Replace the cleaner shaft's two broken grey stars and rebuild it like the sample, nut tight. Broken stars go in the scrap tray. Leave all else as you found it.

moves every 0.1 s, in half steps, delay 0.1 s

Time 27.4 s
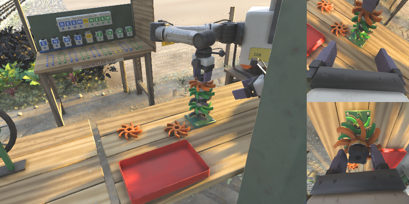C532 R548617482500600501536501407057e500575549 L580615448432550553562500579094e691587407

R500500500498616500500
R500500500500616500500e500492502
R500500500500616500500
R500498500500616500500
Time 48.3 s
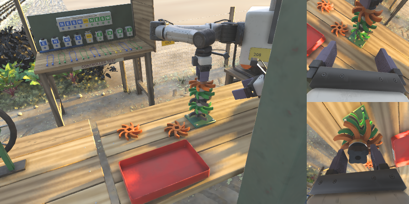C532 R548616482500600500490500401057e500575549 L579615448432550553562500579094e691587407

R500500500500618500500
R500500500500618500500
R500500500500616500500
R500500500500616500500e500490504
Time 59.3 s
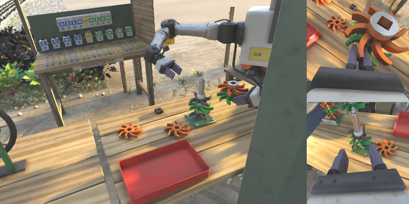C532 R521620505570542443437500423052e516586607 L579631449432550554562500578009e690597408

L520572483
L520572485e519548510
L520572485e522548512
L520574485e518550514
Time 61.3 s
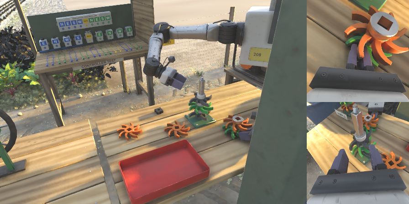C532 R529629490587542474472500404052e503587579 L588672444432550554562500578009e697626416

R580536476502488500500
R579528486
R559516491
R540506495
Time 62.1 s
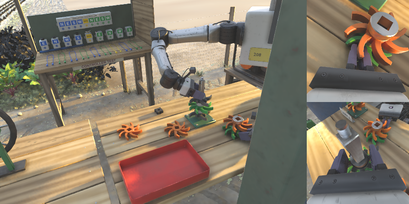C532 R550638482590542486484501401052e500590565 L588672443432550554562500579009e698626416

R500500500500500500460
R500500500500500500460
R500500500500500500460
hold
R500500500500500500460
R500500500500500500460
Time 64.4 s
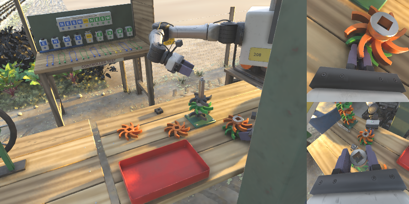C532 R530608482584542465461500408038e503584579 L588672443432550554562500579009e698626416

R385538498500538500500
R387542498500538502500
R387548498500538502500
R389552499500536500500
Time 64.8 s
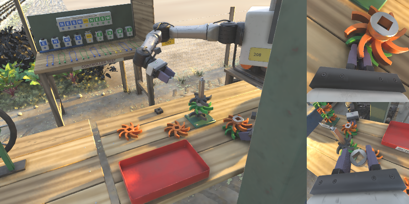C532 R506617481571542444438500422038e504585582 L588672443432550554562500579009e698626416

R391558499500536500500
R395562499500536502500
R397566498500536502500
R399568498500534500500e490508469
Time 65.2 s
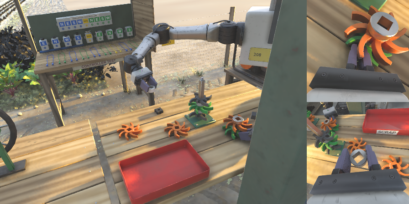C532 R486627482557542429422500437038e504587581 L588672443432550554562500579009e698626416

R401572498500532500500e489512457
R401570498500532502500e488518451
R403572498500532502500
R411570497500530500500
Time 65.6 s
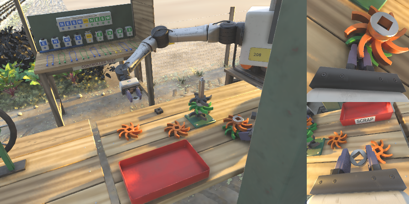C532 R465642482539542418410500457038e502590573 L588672443432550554562500579009e698626416

R436570484500524500500
R462566472500516500500
R486552467
R501536474
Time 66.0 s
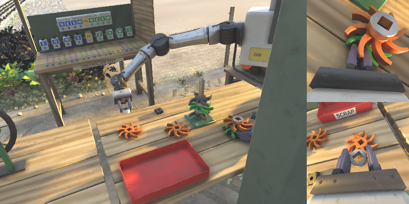C532 R453657478527542413404500471038e501599558 L588672443432550554562500579009e697626416

R504518483500502502500
hold
hold
hold
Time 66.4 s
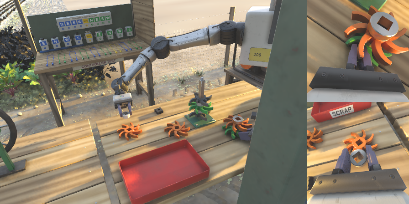C532 R453659476526542413404499472038e501601557 L588672443432550554562500579009e697626416

R505502487
R509506473500502498500
R514512448500504500500
R518518431500506500500
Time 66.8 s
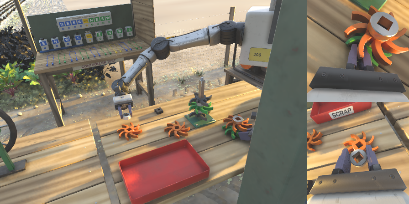C532 R454660472525542413404500472038e501601555 L588672443432550554562500579009e698626416

R520520429502506500500
R515522444502506500500
R508522469
R503522488
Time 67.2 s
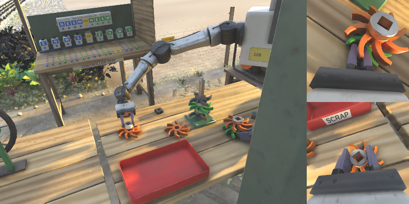C532 R458664459522543412403500476038e502604547 L588672443432550554562500579009e697626416

hold
R500504500
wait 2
R500500500500500500510
R500500500500500500509
hold
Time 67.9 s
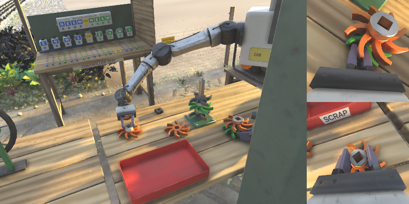C532 R458666458522543412403500476038e502606545 L588672443432550554562500579009e698626416

hold
hold
hold
R499496506
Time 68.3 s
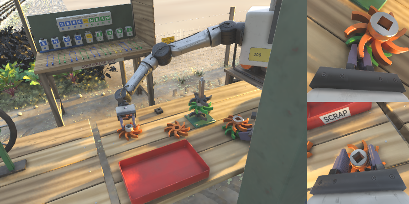C532 R458666458522543412403500476047e502606545 L588672443432550554562500579009e698626416

R496492517
R490482533
R488472550e491472541
R486468552
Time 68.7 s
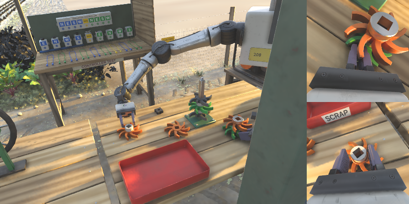C532 R457663464521543412403500476047e501603551 L588672443432550554562500579009e697626416

R491476541
R495486523
hold
hold
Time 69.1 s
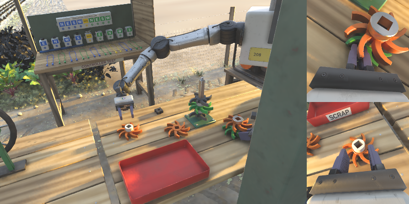C532 R455659470521543412403500476047e501600556 L588672443432550554562500579009e698626416

hold
R515498506500496500471
R532494514502492500500
R556488528504486502500
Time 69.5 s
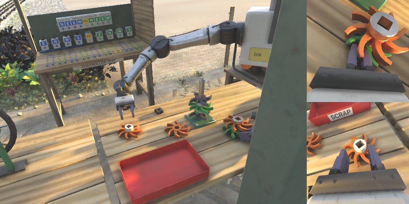C532 R457659471523543413403500474047e501600557 L588672443432550554562500579009e697626416

R579482537508480503500
R600480546510476503500
R611478551510472503500
R613476553509470505500
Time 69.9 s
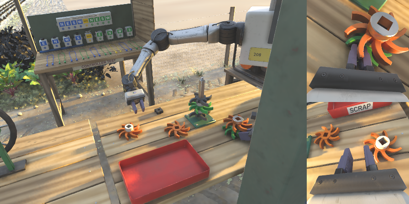C532 R474655479534549419408500461025e501593570 L588672443432550554562500579009e698626416

R613476553509470505500
R613476553511470505500
R613476553511470505500
R611476553509470505500
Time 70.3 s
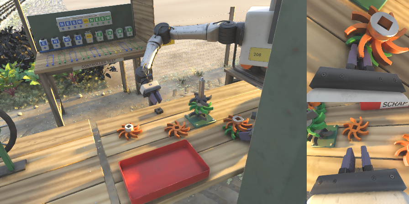C532 R498650490547555431418500443018e506588586 L588672443432550554562500579009e698626416

R611476553509470505500
R611476553509472507500e529494553
R610478547507472507500e528496545
R606484525507478505500e513500523
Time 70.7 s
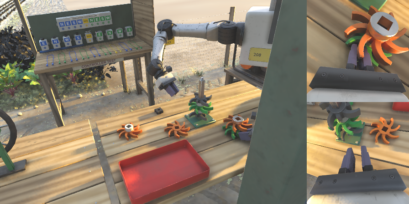C532 R524645502557562447433499426018e512586601 L588672443432550554562500579009e698626416

R597490498504484503500
R587498469
R573502455500496500500
R554502459
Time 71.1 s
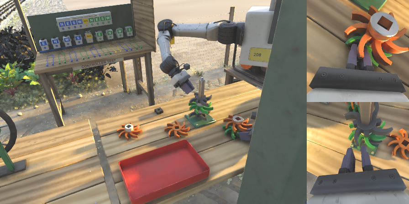C532 R540644499560564452438500422018e511586599 L588672444432550554562500579009e698626416

R535500472 L500500500
R517500488
hold
hold
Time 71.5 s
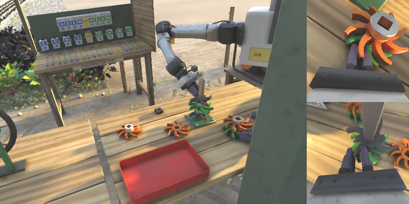C532 R547644494560564452438500421018e508587592 L588672443432550554562500579009e698626416

R500500500
R500500500500500500482 L500502500500500500510
L500502500500500500509
hold
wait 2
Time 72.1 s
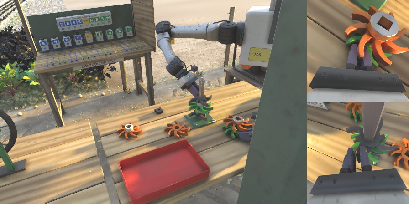C532 R546644494560564452438500421010e508587592 L588672443432550554562500579013e698626417

hold
R500498500 L502498500
R500486500 L511494491
R500466500 L526488479
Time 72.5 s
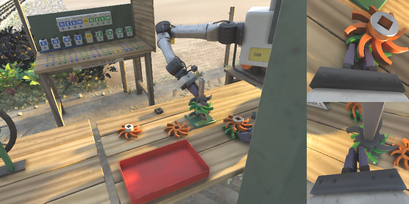C532 R546643494560564453438500421009e508587592 L589672443432550554562500579018e699626416

R500438500 L548478462
R500416500 L559466455e559470491
R502402500 L544446466
R500398498 L516424486
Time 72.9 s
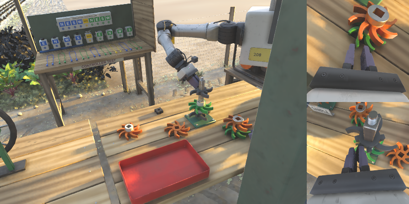C532 R546630494560564453438500421009e509586595 L598667436432550553562500579018e707622415

R500398500 L487404506
R498402498 L468394522
R494422487500504500500 L443410541
R484448472502508500500 L420436558e419452484
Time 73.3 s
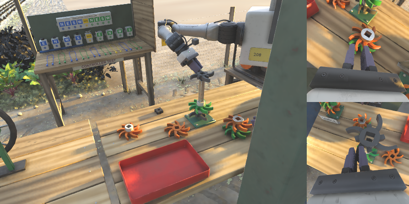C532 R546609493560565452438500422009e510584597 L595647438432550553562500579018e708611411

R469480447502514500500 L402468570e394464491
R457506425502522502500 L398492573
R448522406502528504500 L407522568
R443526396502530504500e475492422 L422540558e441508511
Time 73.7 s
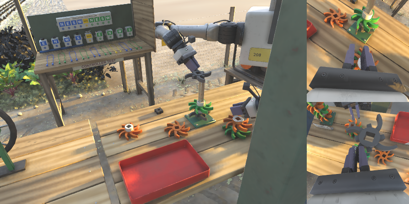C532 R540606481553566447429501429009e506584588 L575641452432550554562500578018e688604409

R441528392502532504500 L432558551
R441528392502534504500 L435560546
R441536394502532504500 L430544553
R441540396502532504500 L428522557
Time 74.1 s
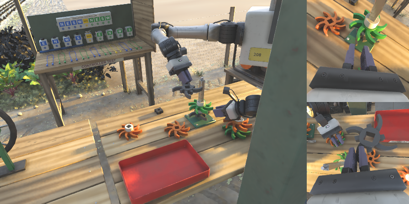C532 R528612459539569439415501447009e501582571 L560652463432550554562499578018e670609415

R441544398502532504500 L441508545
R441548398502532504500e499500407 L463502529
R444552400502530502500 L483500512
R444556402504530502500
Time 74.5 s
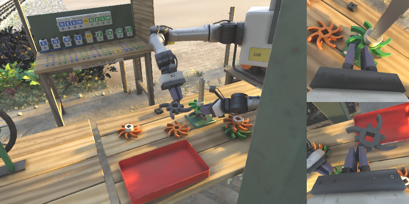C532 R516621438524571433406500467009e500583553 L550654472432550554562500579018e657611421

R444560404504530502500
R446562406504528503500
R447566408504528503500
R447566410502528502500e532520397
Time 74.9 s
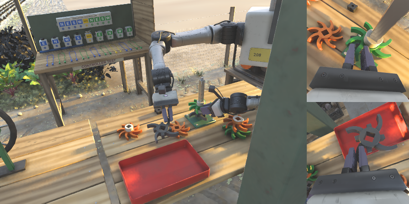C532 R504633418510573433401501486009e502586532 L549654472432550554562500579018e656610421

R445568410502530502500e540528394
R447570412502528502500e551536389
R457580429504522502500e555556403
R469582445502518502500e559554418
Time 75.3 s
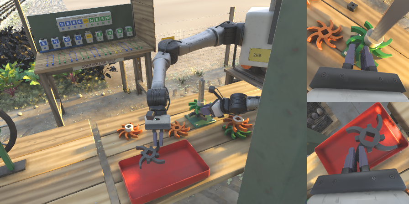C532 R494647400497575434400501506009e510592511 L549654472432550554562500579018e656611421

R481594472e548562446
R491584491
R496566502
R498538502
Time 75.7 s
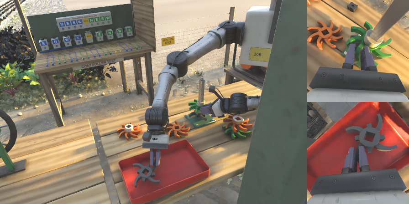C532 R491666395493576435401501512009e521606498 L550654472432550554562500579018e656610421

R498516500
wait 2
R500500500
R500500500500500500510
R500500500500500500509
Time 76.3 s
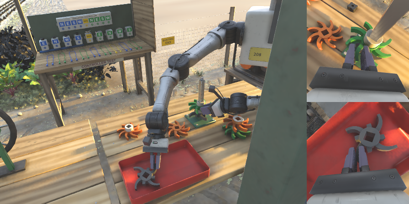C532 R491668395493576435401500512009e522607497 L550654472432550554562500579018e656610421

hold
hold
hold
hold
R500498500
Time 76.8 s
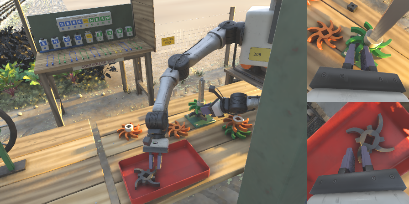C532 R491668395492576435401500512019e522607497 L549654472432550554562500579018e656610421

R501488506
R502474516
R502452530
R503440540
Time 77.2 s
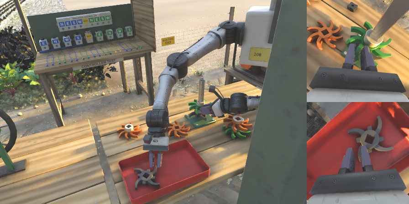C532 R491665396492576435401500512018e519605500 L550654471432550554562500579018e656610421

R503446538
R503464526
R505482511
R502494504500500500500
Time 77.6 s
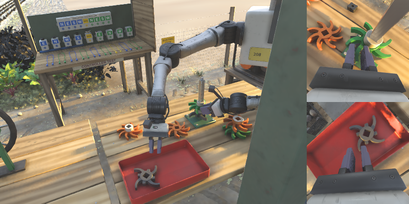C532 R491655403492575435401500512018e511596510 L549654472432550554562500579018e656610421

R500500500
hold
R500498500500500500534
R497486508
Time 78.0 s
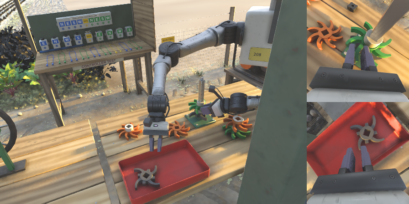C532 R492654403492575435401500512018e511595510 L549654472432550554562500579018e656610421

R492470519
R482444534
R476422549
R471406558
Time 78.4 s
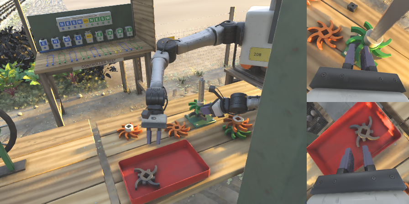C532 R489646408492575435401500512028e508592515 L550654472432550554562500579018e656610421

R469400562
R471398564e478452569 Le500502500
R471398564e484452566
R469398564
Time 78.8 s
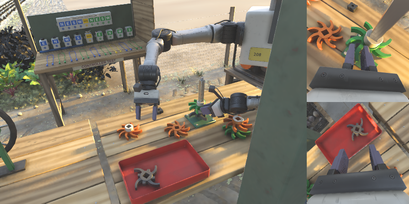C532 R483625422492575435401500512052e503582530 L550654472432550554562500579018e656610421

R469398562
R469398562
R471400562
R471404560
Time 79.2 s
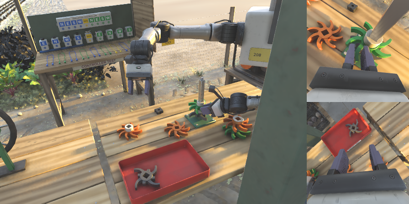C532 R477604435492575435401500512052e501575543 L549654472432550554562500579018e656611421

R474412555
R481434541
R487458526
R495482511
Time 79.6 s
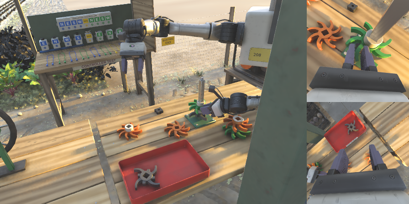C532 R472587445492575435401500512052e501571551 L549654472432550554562500579018e656611421

R498494504
hold
hold
L500500500500500500482
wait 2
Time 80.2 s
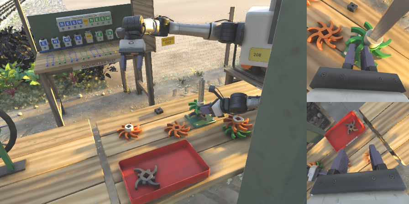C532 R472586446492575435401500512052e501570552 L549654472432550554562500579018e656611421

hold
hold
hold
R502502500 L500498500
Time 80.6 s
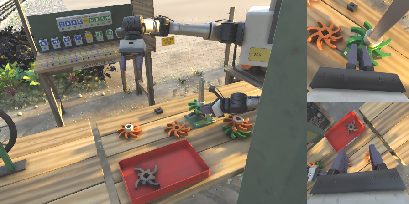C532 R472586446492575435401500512052e501570551 L550654472432550554562500579009e656611421

R509510507498496500500 L500486500
R520524516496490500500 L500470500e497468492
R540544529492480501500 L500446500
R557562541490472499500 L500424500
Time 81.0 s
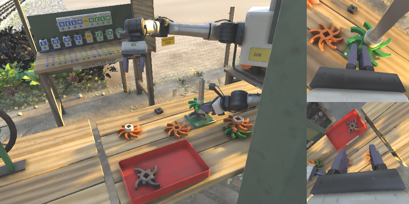C532 R476591449496574432400500505052e500574557 L550648472432550554562500579009e655605420

R571578554486468498500 L500406498
R578584559486464498500 L500400500
R580586561486462498500 L500398500
R582584559485462496500 L500398498
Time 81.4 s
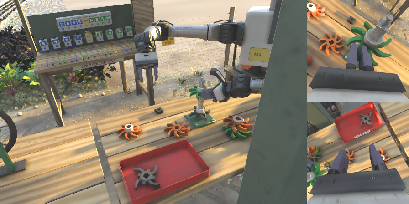C532 R490605459512568427401500484052e501580570 L550631472432550554562500579009e656594418

R582586561485462494500 L500398498e502432498
R580586561485462494500 L500402498
R580586561485462494500 L507414493
R580584561487462492500 L516434486
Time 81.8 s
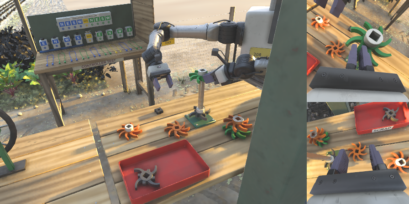C532 R508625473537558427411500455052e506586587 L550608471432550553562500579009e657577416

R580584563487462490500 L533460474
R580584563487464490500 L548480462
R580584561489464491500 L557494457
R579582555489464491500 L559498455
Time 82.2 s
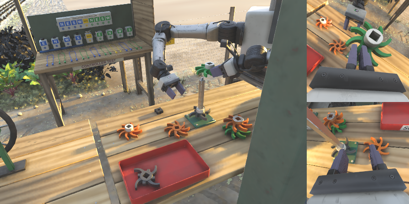C532 R525643486558548435425500434052e507587591 L559602464432550553562500579009e668576412

R578574531491470493500 L559498453
R579560501495480495500 L559494453e570510481
R577546471498490496500 L561496452e567508486
R571534453e480520432 L559496453
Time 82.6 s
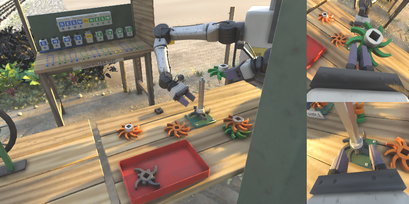C532 R541656488570542442436500423052e504591583 L571601454432550553562500579009e682578408

R555522457 L559498455
R533506470500500502500 L559496453
R515504488 L557498455
R505500495 L555496457
